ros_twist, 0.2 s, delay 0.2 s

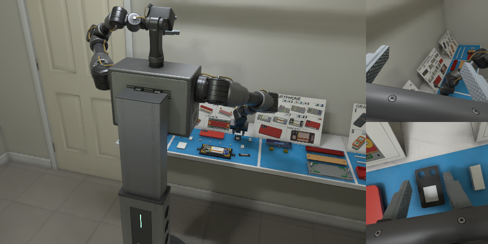R 647 -338 41, 51 1 -86, 2 -100 0, 49. L 407 28 735, 46 -88 -7, -82 -39 -42, 110. Base. Camera -1124 -441 1033, 85 23 -47, 28 -96 3

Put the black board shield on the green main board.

right_twist: {linear: {x: 0.000, y: 0.000, z: 0.000}, angular: {x: 0.00, y: 0.00, z: 0.00}}
right_gripper: {position: 0.049}
left_twist: {linear: {x: 0.000, y: 0.000, z: 0.000}, angular: {x: 0.00, y: 0.00, z: 0.00}}
left_gripper: {position: 0.110}
cmd_vel: {linear: {x: 0.000, y: 0.000}, angular: {z: 0.00}}
